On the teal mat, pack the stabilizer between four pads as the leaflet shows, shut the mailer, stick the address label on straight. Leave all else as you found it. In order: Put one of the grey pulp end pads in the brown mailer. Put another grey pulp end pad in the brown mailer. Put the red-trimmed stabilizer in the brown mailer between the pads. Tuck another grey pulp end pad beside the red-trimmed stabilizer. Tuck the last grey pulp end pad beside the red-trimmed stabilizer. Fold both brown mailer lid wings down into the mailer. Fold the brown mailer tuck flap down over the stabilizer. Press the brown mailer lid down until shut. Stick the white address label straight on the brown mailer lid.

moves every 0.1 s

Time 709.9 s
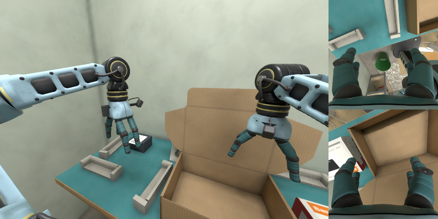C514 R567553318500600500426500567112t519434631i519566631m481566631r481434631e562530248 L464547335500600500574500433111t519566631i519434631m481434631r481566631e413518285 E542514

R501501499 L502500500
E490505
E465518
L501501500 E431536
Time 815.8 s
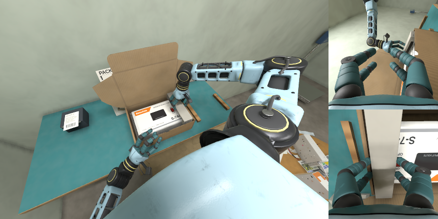C554 R521629354498600499409498459052t519467631i519535631m481535631r481467631e590554325 L489614298564468570531594514029t519523631i519477631m481477631r481524631e439617187 E462554

Rt500489500i500509500m500510500r500489500
Rt500475499i500523499m500523499r500475499
Rt500476500i500517500m500517500r500471499
Rt500488500r500482500
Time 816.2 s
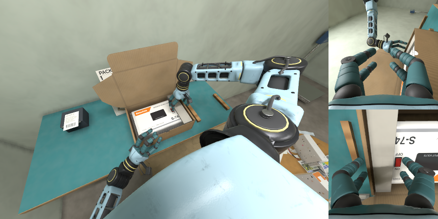C554 R521629354498600499409498459090t519446631i519552631m481552631r481449631e590554325 L489614298564468570531594514029t519523631i519477631m481477631r481524631e439617187 E462554

Rt500499500i500503500m500503500r500496500
hold
R504501501498500504500t500502500r500504500
R508504502495500511500
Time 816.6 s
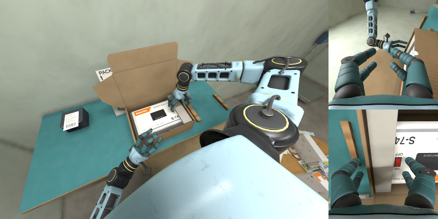C554 R521629354498600498409497459094t519445631i519555631m481555631r481443631e590554324 L489614298564468570531594514029t519523631i519477631m481477631r481524631e439617187 E462554

R513507504493500516500
R515508505492500520500
R516508506491500521500
R516509506491500521500
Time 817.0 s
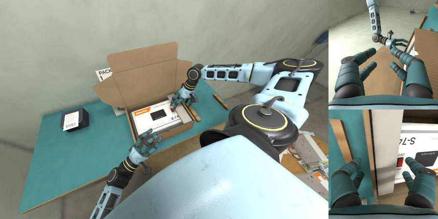C554 R525632356476596488412473461093t519445631i519555631m481555631r481445631e595553319 L489614298564468570531594514029t519523631i519477631m481477631r481524631e439617187 E462554

R516509506491500521500
R516509506492500521500
R516509506492500521500
R515510506492501520500
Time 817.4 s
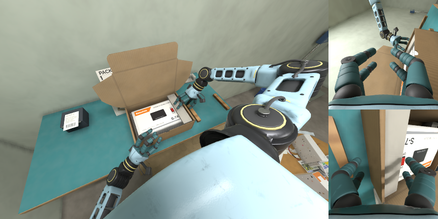C554 R529635357453586478422448465093t519445631i519555631m481555631r481445631e597552317 L489614298564468570531594514029t519523631i519477631m481477631r481524631e439617187 E462554

R512511505494501516500
R507514503
R504515501
R502516500
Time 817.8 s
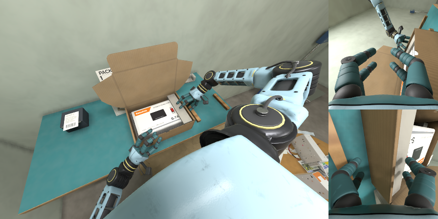C554 R532639358442577474430436469093t519445631i519555631m481555631r481445631e596554318 L489614298564468570531594514029t519523631i519477631m481477631r481524631e439617186 E462554

R499513499
R496508498
R494502497
R493497496
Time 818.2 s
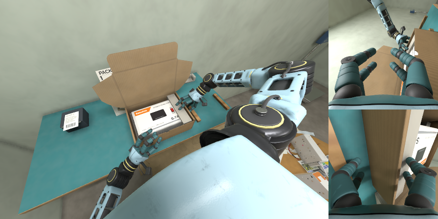C554 R531642358441577474430436469094t519445631i519556631m481556631r481445631e595555320 L489614298564468570531594514029t519523631i519477631m481477631r481524631e439617187 E462554

R494489496i500498500m500498500
R498477497
R504463494i500499500m500499500e517494478 Le499499498
R510451487
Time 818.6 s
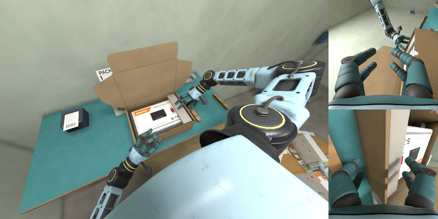C554 R530635356442577474429437469093t519445631i519554631m481554631r481445631e598553316 L489614298564468570531594514029t519523631i519477631m481477631r481524631e439617186 E462554

R514443482
R517440479
R515450482
R510470489
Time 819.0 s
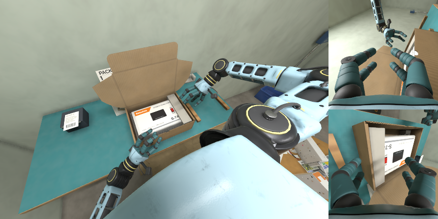C554 R534617351442577475429437468093t519445631i519554631m481554631r481445631e606550303 L489614298564468570531594514029t519523631i519477631m481477631r481524631e439617187 E462554

hold
R502497500499499501500
hold
hold
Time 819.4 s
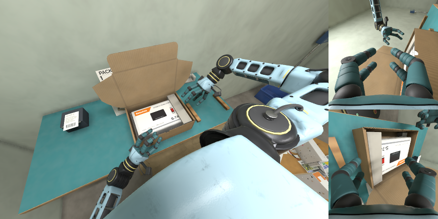C554 R535612349442577474430436468093t519445631i519554631m481554631r481445631e607550301 L489614298564468570531594514029t519523631i519477631m481477631r481524631e439617187 E462554

L478494486499505512500
R501501500 L455488471499509524500e425469480
L438483461498513533500
L434482458498514535500
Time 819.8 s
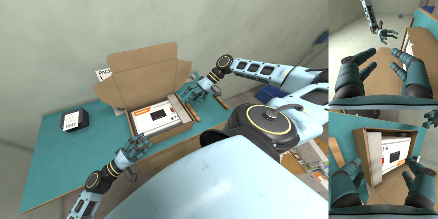C554 R535612349441577474430436468093t519445631i519554631m481554631r481445631e607550301 L477611290575485565510599511029t519523631i519477631m481477631r481524631e419609181 E462554

L435481458498515536500
L436480458499516536500e443425476
L437480458498516536500
L436480458498515536500
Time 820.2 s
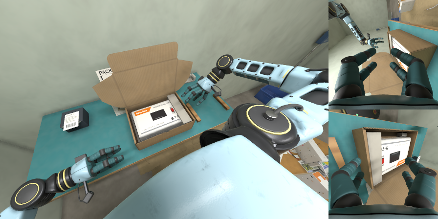C554 R535612349441577474430436468093t519445631i519554631m481554631r481445631e607550301 L454606275583522551469595510029t519523631i519477631m481477631r481524631e398584173 E462554

L436481458498515536500
L436481458498516536500
L437480458498516536500
L437480458497516536500
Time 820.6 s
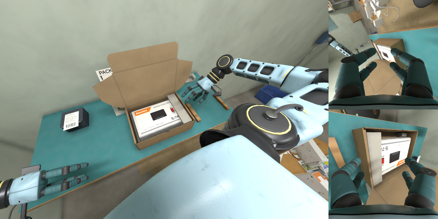C554 R535612349441577474430436468093t519445631i519554631m481554631r481445631e607550301 L431600260573558536434574516029t519523631i519477631m481477631r481524631e393559165 E462554

L437481457497516537500
L437481457497516537500
L438481457497515537500
L438481457497515536500
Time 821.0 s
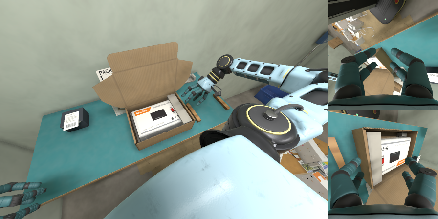C554 R535612349442577474430436468093t519445631i519554631m481554631r481445631e607550301 L408594244547585523413540528029t519523631i519477631m481477631r481524631e399537158 E462554

L438482457497515536500
L437482456497515536500
L437482456497515537500
L441483458497514535500
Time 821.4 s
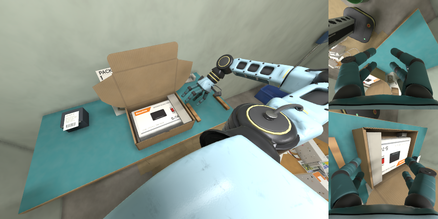C554 R535612349442577474430436468093t519445631i519554631m481554631r481445631e607550301 L385589229510598516410502543029t519523631i519477631m481477631r481524631e411524152 E462554

L459488470497510525500
L479493484498505514500
hold
hold
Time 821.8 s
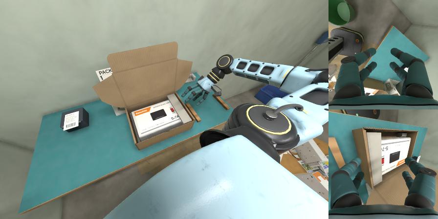C554 R535612349441577474430436468093t519445631i519554631m481554631r481445631e607550301 L374586221490599514415484551029t519523631i519477631m481477631r481524631e418520149 E462554

hold
hold
hold
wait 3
B502497497
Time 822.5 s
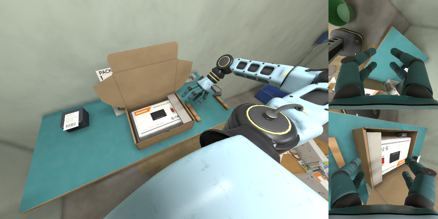C554 R535612349442577474430436468093t519445631i519554631m481554631r481445631e607550301 L374586221489598513416484551029t519523631i519477631m481477631r481524631e418520149 E462554

B508488488
B515475476
B522464465
B527456457
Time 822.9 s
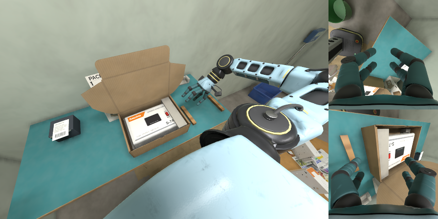C554 R536611350442577474430436468093t519445631i519554631m481554631r481445631e608550303 L375586222489598514416483551029t519523631i519477631m481477631r481524631e419520150 E462554

B529452453
B528451453
B526455457
B521464464
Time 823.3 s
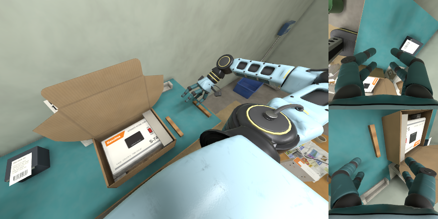C554 R535612348441577474430436469093t519445631i519554631m481554631r481445631e608550300 L374585220489599513416484551029t519523631i519477631m481477631r481524631e417520150 E462554

B515475475
B508488487
hold
hold
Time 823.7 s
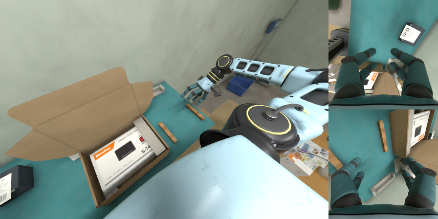C554 R534612348441577474430436469093t519445631i519554631m481554631r481445631e606550299 L373585220489599513416484551029t519523631i519477631m481477631r481524631e417520147 E462554

hold
hold
hold
hold
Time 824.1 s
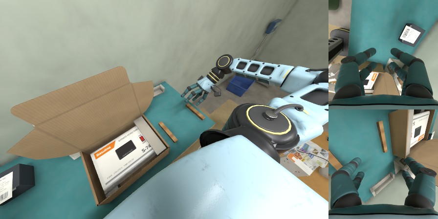C554 R534612348441577474430436468093t519445631i519554631m481554631r481445631e606550300 L373585220489598513416484551029t519523631i519477631m481477631r481524631e417521147 E462554

hold
R502497499499514497500t500509500i500491500m500492500r500510500
R503495500498527494500t500513500i500488500m500488500r500513500
R505492499498537491500t500513500i500488500r500513500
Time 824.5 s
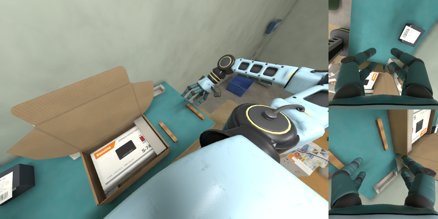C554 R535611348441579481424438479080t519452631i519548631m481549631r481452631e607549296 L373585220489598513416484551029t519523631i519477631m481477631r481524631e417521147 E462554

R504491499498539491500t500512500i500488500m500489500r500513500
R504490500498540491500t500512500i500488500m500488500r500513500
R503490501497540491500t500512500i500488500m500488500r500512500
R502490502497540491500t500512500i500488500m500488500r500512500e500481484
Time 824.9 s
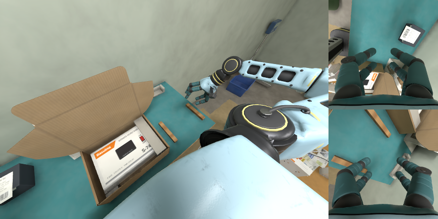C554 R536608349448585506417448520051t519467631i519535631m481536631r481466631e609542286 L373585220489598513416484551029t519523631i519477631m481477631r481524631e417521148 E462554

R500491505497540491500t500507500i500488500m500488500r500511500e498482494
R497492508497540491500t500505500i500495500m500495500r500505500e496484506
R493494512498539491500t500503500i500495500m500494500r500504500e494488519
R489497517498535492500t500503499i500496499m500496499r500504499
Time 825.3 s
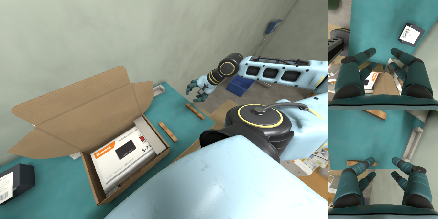C554 R536605352466591524430459558034t519475631i519526631m481527631r481475631e608537287 L373586220489598513416484551029t519523631i519477631m481477631r481524631e417521148 E462554

R484499522499528494500t500507498i500489497m500489497r500510497
R477502531499518497500t500503500i500495499m500495499r500504500
R470505539500509499500t500506499i500490497m500489497r500509498
R462508549t500497501i500504501m500504501r500496501
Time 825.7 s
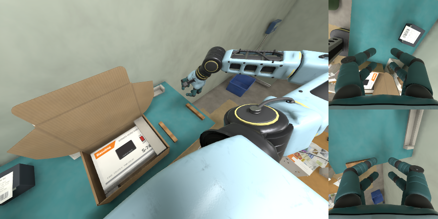C554 R531605360478593530445463575023t519480630i519518630m481519630r481481630e603540303 L373586220489598513416484551029t519523631i519477631m481477631r481524631e417521148 E462554

R456510557r500495501
R452511561i500507502
R450511562
R450511562
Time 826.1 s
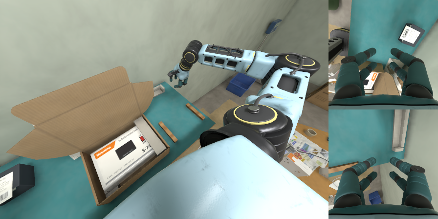C554 R515608380478593530446463576028t519477631i519522631m481522631r481478631e589554324 L373586220489598513416483551029t519523631i519477631m481477631r481524631e417521147 E462554

R450511561e437529541
R450512559
R451513553
R451519535
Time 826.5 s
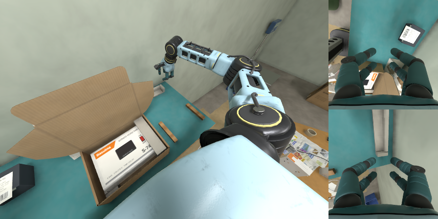C554 R496612403478593529446464576030t519477631i519523631m481523631r481477631e565563337 L373585220489598513416484551029t519523631i519477631m481477631r481524631e417521147 E462554

R451527515
R451535490
R452541472
R452545461
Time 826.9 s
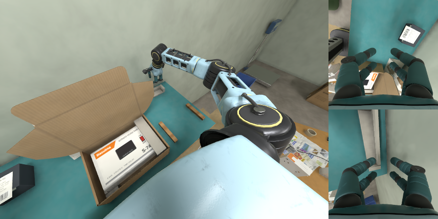C554 R479623403479593530446463576030t519477631i519523631m481523631r481477631e550569339 L373585220489598513416484551029t519523631i519477631m481477631r481524631e417521147 E462554

R455545459
R468531470
R484516484
hold
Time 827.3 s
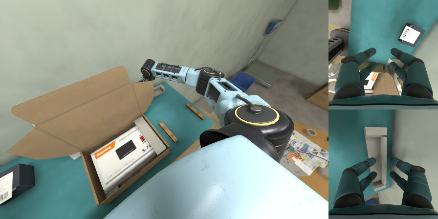C554 R467635393479593531446463575030t519477631i519523631m481523631r481477631e544574338 L373586220489599513416484551029t519523631i519477631m481477631r481524631e417521147 E462554

hold
hold
hold
R496515505
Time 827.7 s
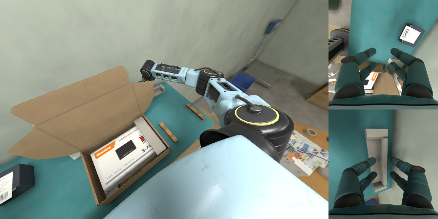C554 R466635392478593531446463575030t519477631i519523631m481523631r481477631e544574338 L373586220489598513416484551029t519523631i519477631m481477631r481524631e417521147 E462554

R492529509
R491537511
R492535511
R493530509
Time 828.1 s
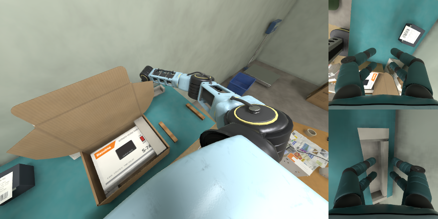C554 R463646396478593530446463576030t519477631i519523631m481523631r481477631e536578336 L373586220489598513416484551029t519523631i519477631m481477631r481524631e417521147 E462554

R495525508
R497517505
hold
hold
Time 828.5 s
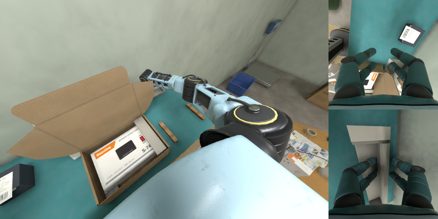C554 R462652398478593530446463575030t519477631i519523631m481523631r481477631e530580334 L373586220489598513416484551029t519523631i519477631m481477631r481524631e417521147 E462554

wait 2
Rt500504500i500495500m500496500r500504500
hold
Rm500496500
Rt500504500i500495500m500496500r500504500
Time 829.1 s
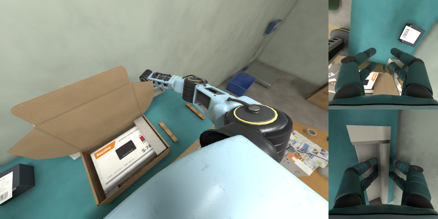C554 R462652398478593530446463575022t519481631i519519631m481520631r481480631e530580334 L373586220489598513416484551029t519523631i519477631m481477631r481524631e417521147 E462554

Rt500504500i500495500m500496500r500504500
Rt500504500m500496500
Rt500504500i500495500m500496500r500504500
Rt500499500i500501500m500496500r500504500
Ri500501500m500501500r500501500
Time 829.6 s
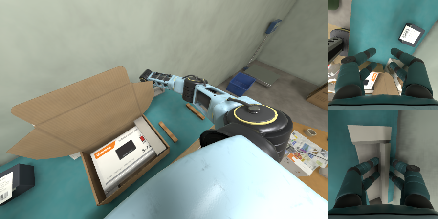C554 R462652398478593530446463575016t519484631i519516631m481516631r481484631e530580334 L373586220489598513416484551029t519523631i519477631m481477631r481524631e417521147 E462554

Rt500506498i500490496m500492497r500507497
Rt500512496i500481492m500483493r500516493
Rt500516494i500475488m500476489r500523489
R500498499m500478489
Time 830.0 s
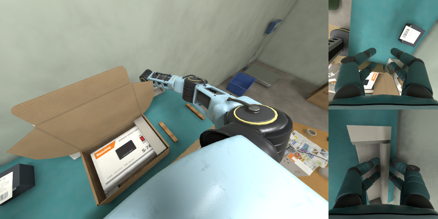C554 R462652398478593530446463575011t519486630i519513631m481513630r481486630e530580334 L373586220489598513416484551029t519523631i519477631m481477631r481524631e417521148 E462554

R500485500t500514494e507491505
R502470501
R508459506i500479489m500480490
R517457512
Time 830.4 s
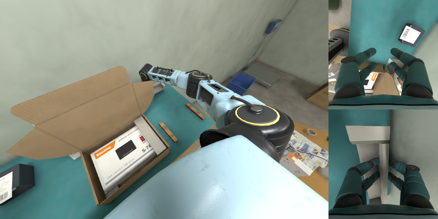C554 R462644399478593531446462575010t519486630i519512630m481512630r481486630e534576336 L373585220489599513416484551029t519523631i519477631m481477631r481524631e417521147 E462554

R528459520
R536461527
R541463531
R543464530
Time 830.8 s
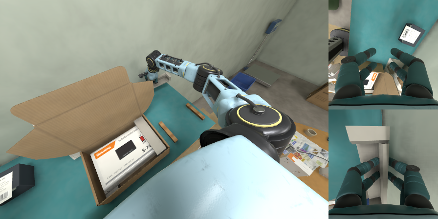C554 R473630407478593531446462575010t519486630i519512630m481512629r481486630e541571339 L373585220489598513416484551029t519523631i519477631m481477631r481524631e417521147 E462554

R544468519
R544474506t500515493i500480490m500481491r500522489
R543481488e549488496
R542488472
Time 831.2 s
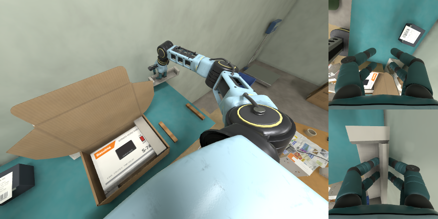C554 R488620411478593531446462575010t519486630i519512630m481512629r481486630e553567339 L373585220489599513416484551029t519523631i519477631m481477631r481524631e417521147 E462554

R542494458
R542497450
R542498447
R541498446
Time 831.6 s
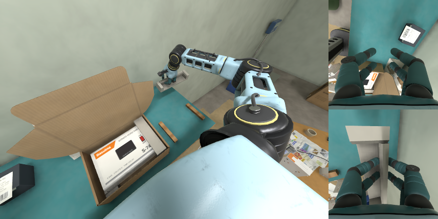C554 R504618394478592532446461575010t519486630i519512630m481512629r481486630e575562332 L373585220489599513416484551029t519523631i519477631m481477631r481524631e417521147 E462554

R541499446
R541499446
R542499446
R542499446
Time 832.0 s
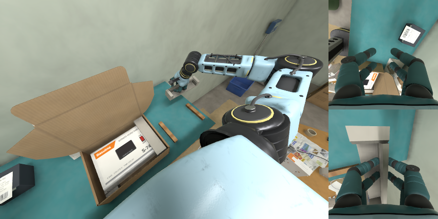C554 R519617376478592532446461575010t519486630i519512630m481512629r481486630e592552320 L373585220489599513416484551029t519523631i519477631m481477631r481524631e417521147 E462554

R541499445
R541499446e528462449
R541499446e523463445
R538499449e517466444
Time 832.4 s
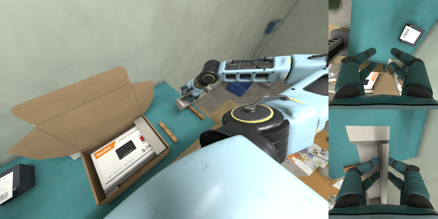C554 R533616358478592532446462575010t519486630i519512630m481512629r481486630e603538303 L373586220489598513416484551029t519523631i519477631m481477631r481524631e417521148 E462554

R526500463i500480491m500482492
R513501480
hold
hold
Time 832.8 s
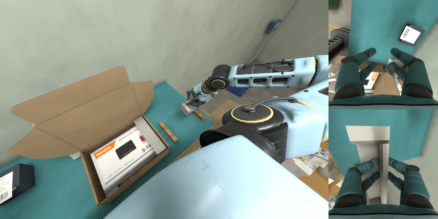C554 R538615351478593531446462575010t519486630i519512630m481512630r481486630e605532293 L373585220489598513416484551029t519523631i519477631m481477631r481524631e417521148 E462554

hold
hold
hold
hold
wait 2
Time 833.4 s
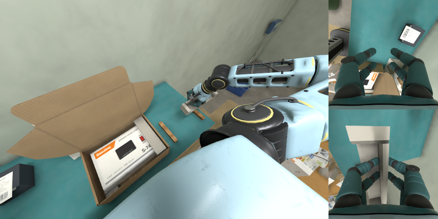C554 R538615351478593530446463575010t519486630i519512630m481512630r481486630e605532293 L373585220489598513416484551029t519523631i519477631m481477631r481524631e417521148 E462554

B497501500
B487506500
B473511499
B460516498
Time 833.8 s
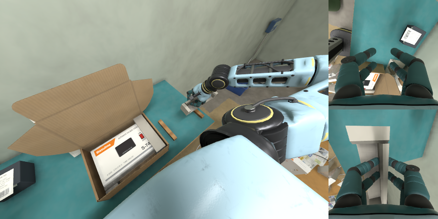C554 R538616350478593530446463576010t519486630i519512630m481512630r481486630e606531291 L373585220489599513416484551029t519523631i519477631m481477631r481524631e417520146 E462554

B452520498
Rr500523488 B448522499
B449521499
B455519498
